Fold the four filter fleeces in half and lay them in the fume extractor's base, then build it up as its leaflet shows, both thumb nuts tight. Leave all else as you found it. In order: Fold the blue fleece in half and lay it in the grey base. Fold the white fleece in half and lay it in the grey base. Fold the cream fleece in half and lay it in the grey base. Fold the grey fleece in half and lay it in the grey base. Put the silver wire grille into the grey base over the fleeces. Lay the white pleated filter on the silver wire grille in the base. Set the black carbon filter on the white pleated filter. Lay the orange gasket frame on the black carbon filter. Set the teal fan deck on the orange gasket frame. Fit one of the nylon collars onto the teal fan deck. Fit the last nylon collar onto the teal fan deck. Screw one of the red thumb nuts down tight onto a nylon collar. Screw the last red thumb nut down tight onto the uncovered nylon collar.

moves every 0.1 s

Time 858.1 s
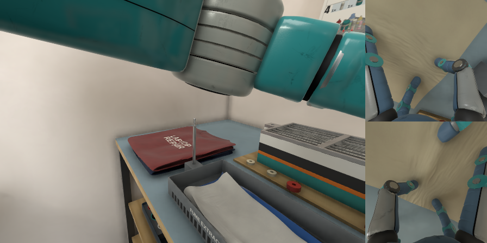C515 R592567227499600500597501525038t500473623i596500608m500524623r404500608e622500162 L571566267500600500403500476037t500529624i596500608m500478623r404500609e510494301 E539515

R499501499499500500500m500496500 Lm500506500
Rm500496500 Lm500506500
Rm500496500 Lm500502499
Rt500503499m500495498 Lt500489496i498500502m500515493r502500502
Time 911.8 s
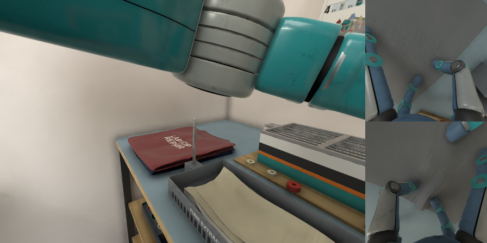C515 R591567225500600500597500525023t500479621i594500610m500515620r404500609e622499161 L571566267500600500403500476029t500523623i596500608m500481623r404500609e510494300 E539515

R501501500t500522488i495500504m500474482r507500505 Lt500479490i495500504m500527483r504500503
R500500500t500512494i495500504m500485491r506500505 L499502500t500477487m500530479r505500504
R499501500i495500504m500487493r505500504 Lt500484491i495500504m500520486r505500504
R499502499t500511494i494500504m500486492r506500504 L500500500t500489494i495500504m500515490r505500504
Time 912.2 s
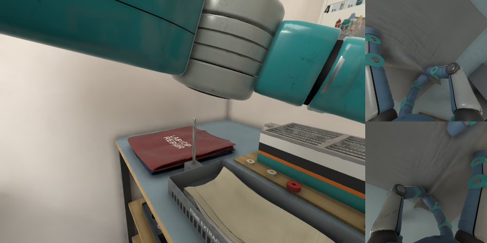C515 R591568225500600500597500525000t500490618i589500614m500502614r411500615e622499161 L571567267500600500403500476000t500509617i591500613m500497614r408500612e510494300 E539515

R499502499t500515492i494500504m500483490r505500503 L500502500i495500504r505500504
R500503499t500516492i494500504m500483490r503500502 L500503500t500487493i494500504m500516489r506500504
Rt500517491i494500503m500482489r504500502 L500504500t500486492i494500504m500517489r506500504
Rt500518490i494500503m500481488r504500503 Lt500485492i495500503r506500504
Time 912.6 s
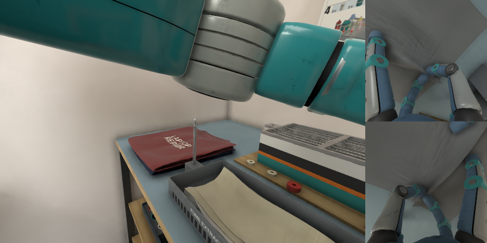C515 R592568225500600500597500525000t500490620i582500618m500502615r416500618e623499161 L571567267500600500403500476000t500510618i585500617m500497615r415500617e510495300 E539515

R500504499i495500503m500480486r503500502 L500504500t500484491i495500503m500519487r506500503
R500503499t500519489i495500502m500479486r503500501 L500503500t500483491m500520487r505500503
Ri496500502m500478485r498500498 Lt500483490i497500502m500520486
Rm500478484 Lt500482489i497500501m500521485r504500502
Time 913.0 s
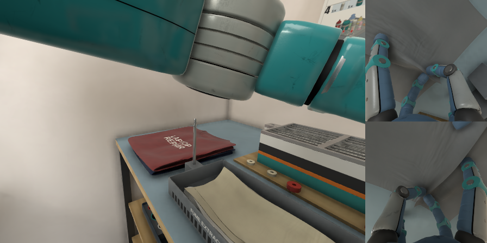C515 R592568225500600500597500525000t500491621i576500621m500503617r422500621e622499161 L571567267500600500403500476000t500509620i581500620m500498617r420500620e510495300 E539515

Rt500519487 Li498500501m500522484r502500501
Lt500482488
Rm500477482 Li498500501m500522483r501500500
R500503499 L500503500
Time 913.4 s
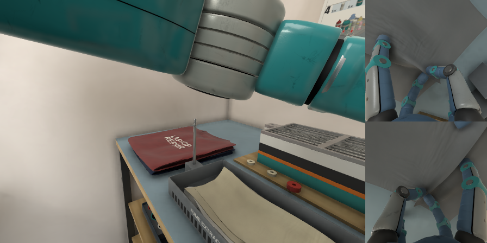C515 R592568226500600500597500525000t500491621i575500622m500503618r420500621e622499161 L571567267500600500403500476000t500509620i578500621m500497618r423500621e510495300 E539515

R500500499 L499500500r501500500
R500495499 L499495500r502500501
R500488499 L500488500m500523482
R500483500 L500482499t500481487i499500500
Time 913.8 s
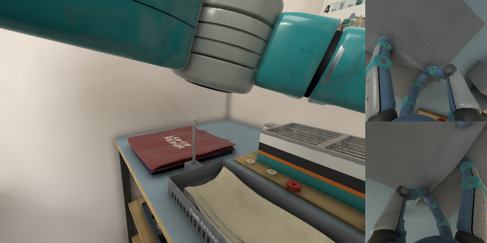C515 R591565225500600500597500525000t500490621i575500622m500503618r420500621e622498161 L571564267500600500403500476000t500509621i577500621m500497618r425500622e509493301 E539515

R500481500 L499480499
R500480500 L499480500i499500500
R499478500 L500478501i499500500m500523481
R499476501 L499475501
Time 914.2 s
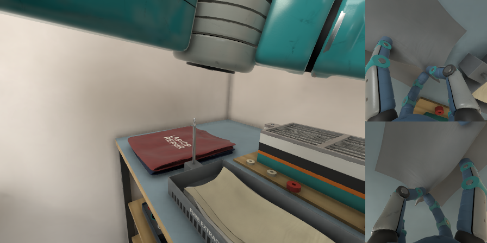C515 R591556226500600500597500525000t500490621i575500622m500503618r420500621e623493161 L571555267500600500403500476000t500509621i575500622m500497619r425500622e509488303 E539515

R500473502 L499473501
R501471502 L499471501
R501471502 L499471502
R500471502 L499471502
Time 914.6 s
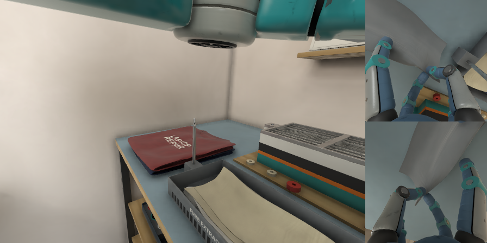C515 R592544227500600500597500525000t500490621i575500622m500503618r420500621e624487162 L570543268500600500403500476000t500509621i575500622m500497619r425500622e509481305 E539515

R500471503 L499471502
R500471503 L499470502
R500471503 L499471502
R499472505 L498472504
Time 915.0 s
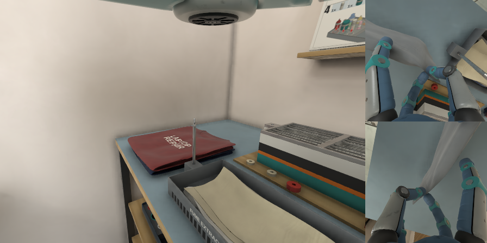C515 R592532228500600500597500525000t500490621i575500622m500503618r420500621e625481163 L570531269500600500403500476000t500509621i575500622m500497619r425500622e508474306 E539515

R498475510 L496475510
R495478518 L494479517
R492482525 L492483524
R490485529 L491484529
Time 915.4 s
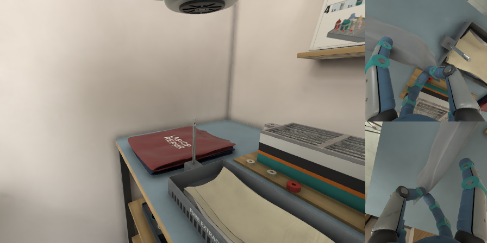C515 R590524237500600500597500525000t500490621i575500622m500503618r420500621e626479173 L567522278500600500403500476000t500509621i575500622m500497619r425500622e505469311 E539515

R489487530 L489486531
R487489532 L487489532
R484492533 L484493533
R482495534e493496541 L482496534
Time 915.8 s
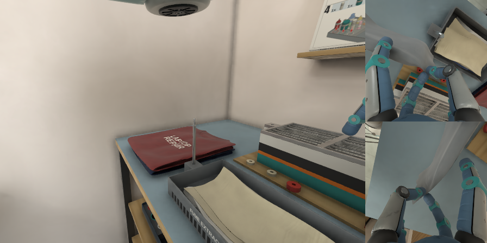C515 R584520251500600499597500525000t500490621i575500622m500503618r420500621e625480191 L562519292500600500403500476000t500509621i575500622m500497619r425500622e497467320 E539515

R480497535e492489538 L480498535
R479498536e489490539 L479498535
R479499536 L478499536
R479499536 L479498536
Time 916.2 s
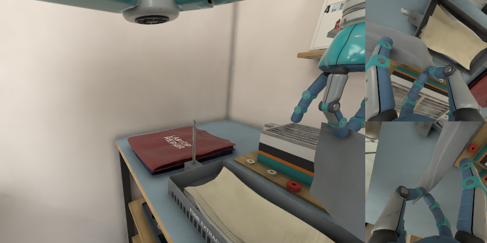C515 R576520267500600499597500525000t500490621i575500622m500503618r420500621e620477209 L553518308500600500403500476000t500509621i575500622m500497619r425500622e486468330 E539515

R479498535501500501500 L479499535
R479499535 L479499535
R479499535 L479498535
R478499535 L479498535
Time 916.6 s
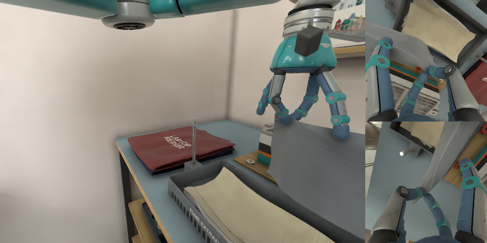C515 R568520281500600500597501525000t500490621i575500622m500503618r420500621e612477224 L545518321500600500403500476000t500509621i575500622m500497619r425500622e475468336 E539515

R478498535 L478498536
R479498535 L478499536
R479499535 L479499535
R481499533 L481499532
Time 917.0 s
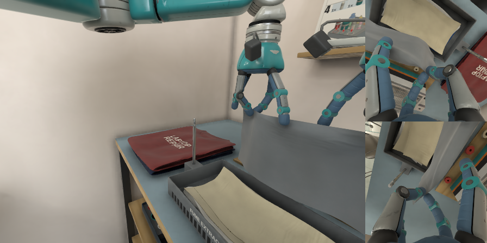C515 R558520299500600500597500525000t500490621i575500622m500503618r420500621e600476237 L535518339500600500403500476000t500509621i575500622m500497619r425500622e464469341 E539515

R485498526 L484499526
R490498516 L489498517
R495498507 L495498507
hold
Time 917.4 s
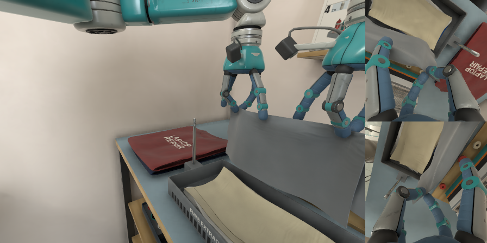C515 R555520305500600500597500525000t500490621i575500622m500503618r420500620e592476243 L531518345500600500403500476000t500509621i575500622m500497619r425500622e460469342 E539515

R500499499
hold
hold
hold
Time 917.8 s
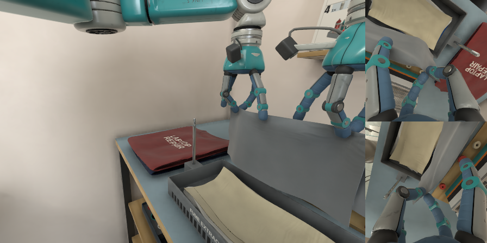C515 R555520305500600500597500525000t500490621i575500622m500503618r420500620e592476243 L531518345500600500403500476000t500509621i575500622m500497619r425500622e460469342 E539515

hold
hold
hold
Rr495500497
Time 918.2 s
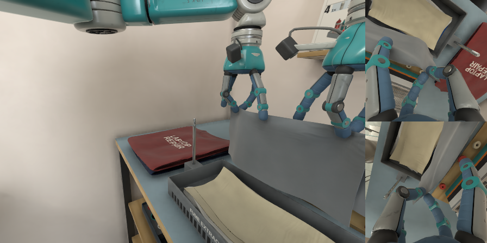C515 R555520305500600500597500525000t500490621i575500622m500503618r420500620e592476243 L532518345500600500403500476000t500509621i575500622m500497619r425500622e460469342 E539515

hold
Rr502500501
Rr514500507
Rr514500507
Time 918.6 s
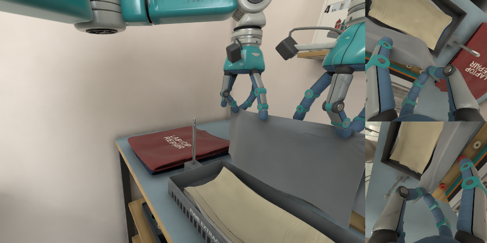C515 R555520305500600500597500525000t500490621i575500622m500503618r424500623e592476243 L532518345500600500403500476000t500509621i575500622m500497619r425500622e460469342 E539515

Rr514500506
Rr511500504
Rr509500503
Rr507500502
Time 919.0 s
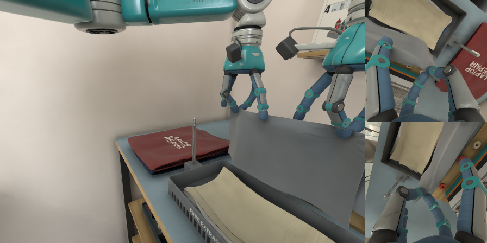C515 R555520305500600500597500525000t500490621i575500622m500503618r436500628e592476243 L532518345500600500403500476000t500509621i575500622m500497619r425500622e460469342 E539515

Rr506500501
hold
Rr504500500
Rr505500500 Lr502500500
Rr505500500 Lr507500502
Rr506500500 Lr515500505
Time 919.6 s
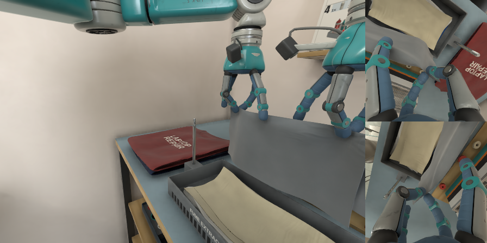C515 R555520305500600500597500525000t500490621i575500622m500503618r446500628e592476243 L532518345500600500403500476000t500509621i575500622m500497619r429500623e460469342 E539515

Rr506500500 Lr515500504
Rr506500500 Lr515500504
Rr505500500 Lr511500502
Rr505500499 Lr509500501
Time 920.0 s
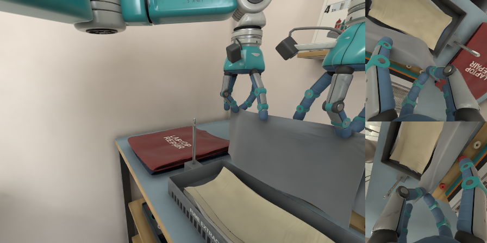C515 R555520305500600500597500525000t500490621i575500622m500503618r452500628e592476243 L532518345500600500403500476000t500509621i575500622m500497619r445500628e460469342 E539515

Rr504500499
Rr504500499 Lr505500500
Rr505500499 Lr504500499
Rr505500499 Lr504500499
Lr504500499
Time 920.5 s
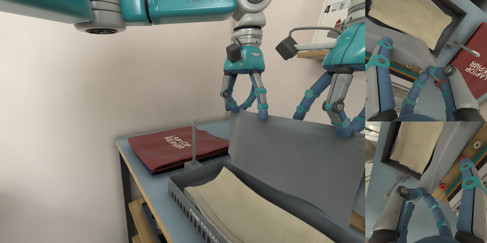C515 R555520305500600500597500525000t500490621i575500622m500503618r458500627e592476243 L532518345500600500403500476000t500509621i575500622m500497619r452500627e460469342 E539515

Rr504500498 Lr505500499
R499499499r504500498 Lr505500499
R499501499r504500498 L499501499r505500499
R499503499499501500500r504500498 L499503499r504500498
R498504499r504500498 L499504499r504500498
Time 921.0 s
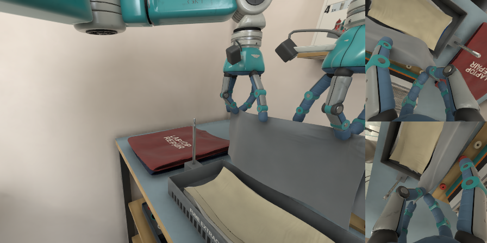C515 R555521305500600500597500524000t500490621i575500622m500503618r464500624e592476244 L531519345500600500403500476000t500509621i575500622m500497619r458500625e459470342 E539515

R498504499500500500500 L498504500500500499500r504500498
R499504499 L498505499r504500498
R499504499 L499504499
R498504500 L499504499
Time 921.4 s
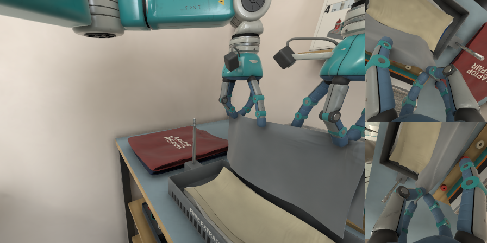C515 R554523305500600500597500524000t500490621i575500622m500503618r467500623e592478243 L531522345500600500403500476000t500509621i575500622m500497619r463500623e459471342 E539515

R498504499 L499504499
R498504499 L498504499
R499505499 L498504499
R499505499 L498504499
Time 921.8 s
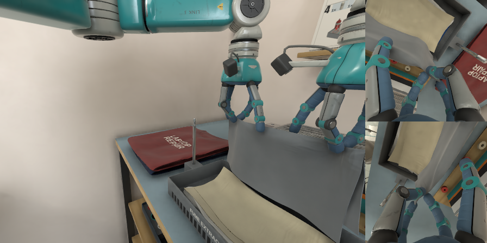C515 R554526305500600500597500524000t500490621i575500622m500503618r467500623e592479244 L531524345500600500403500476000t500509621i575500622m500497619r464500623e458472343 E539515

R499504499 L498504499
R498504499 L499504499
R498504499 L499504499
R498504498 L498504498
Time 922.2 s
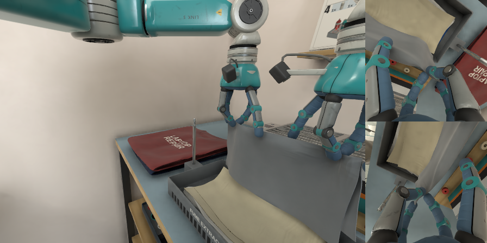C515 R553528305500600500597500524000t500490621i575500622m500503618r467500623e592481244 L530526345500600500403500476000t500509621i575500622m500497619r464500623e458473343 E539515

R498504498 L498504498
R498504499 L498504499
R498504499 L498504498
R498504498 L497504498
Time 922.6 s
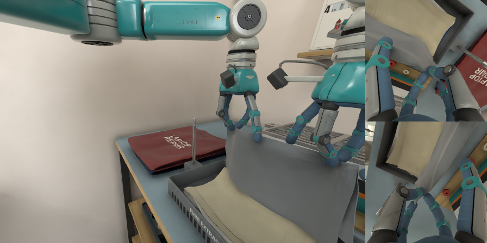C515 R553530304500600500597500524000t500490621i575500622m500503618r467500623e592482244 L530529345500600500403500476000t500509621i575500622m500497619r464500623e457474343 E539515

R497503497 L497503498
R497503497 L497503498
R497503498 L496503498
R497503498 L496503498
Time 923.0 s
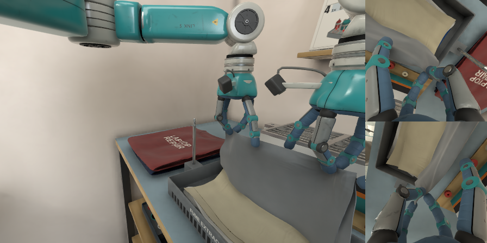C515 R552532304500600500597500524000t500490621i575500622m500503618r467500623e592483243 L529531344500600500403500476000t500509621i575500622m500497619r464500623e456475343 E539515

R496503497 L496503497
R496503497 L497503497
R496503498 L497503497
R496503498 L496503497
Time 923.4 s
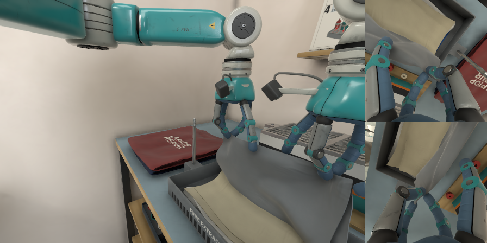C515 R550534303500600500597500524000t500490621i575500622m500503618r467500623e592484243 L527533343500600500403500476000t500509621i575500622m500497619r464500623e455476344 E539515

R496503497 L496503497
R496503497 L496503498
R496503497 L496503498
R496503498e499499501 L496503497
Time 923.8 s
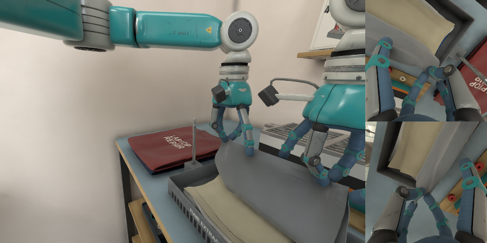C515 R549536302500600500597500524000t500490621i575500622m500503618r467500623e592486243 L526535343500600500403500476000t500509621i575500622m500497619r464500623e453477344 E539515

R496503498 L496503497
R497502497 L496503498
R496503497 L496503498
R496503497 L496502497
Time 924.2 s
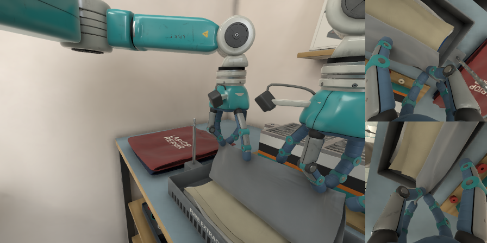C515 R548538301500600500597500524000t500490621i575500622m500503618r467500623e592486244 L524537342500600500403500476000t500509621i575500622m500497619r464500623e452478344 E539515

R496503497 L496502497
R496502497 L496502497
R496502498 L497503497
R496503498 L496503497
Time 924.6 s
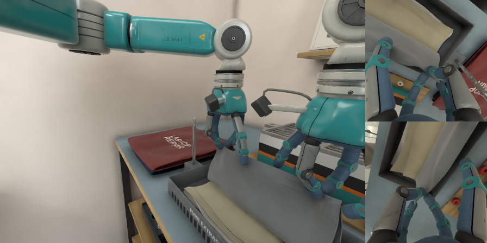C515 R546540300500600500597500524000t500490621i575500622m500503618r467500623e591487244 L523539341500600500403500476000t500509621i575500622m500497619r464500623e451479344 E539515

R496503497 L496503497
R496503497 L496502497
R496503497 L496502497
R496503497 L496503497
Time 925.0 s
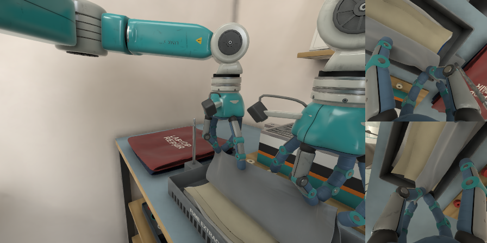C515 R544542299500600500597500524000t500490621i575500622m500503618r467500623e591488244 L521541340500600500403500476000t500509621i575500622m500497619r464500623e449479344 E539515

R496502497 L496503498
R496502497 L496502498
R496503497 L496502497
R496503497 L496503497
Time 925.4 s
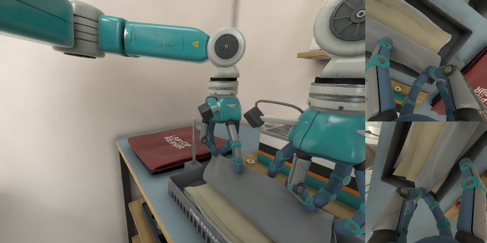C515 R543544298500600500597500524000t500490621i575500622m500503618r467500623e590489244 L520542339501600500403501476000t500509621i575500622m500497619r464500623e448480345 E539515

R496502498 L496503497
R496502498 L495503497
R496503497 L495503497
R495503497 L496502497
